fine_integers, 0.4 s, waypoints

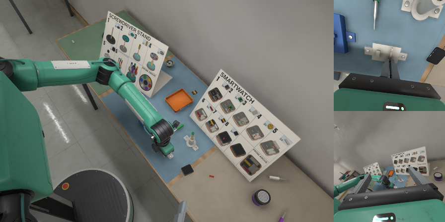R 493 -387 484, 62 76 -21, 67 -65 -37, 110. L 531 -38 23, 0 0 -100, 25 -97 0, 4. Base. Camera 389 -402 1021, 21 48 -85, 92 -40 1
49286,-38651,48360,-19265,-4868,-12956,11000,53142,-3758,2288,-31152,-3962,71,407,0,0,0

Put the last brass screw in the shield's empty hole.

49281,-38654,48364,-19267,-4880,-12967,11000,53150,-3669,3492,-31207,-3753,-24,603,0,5,2
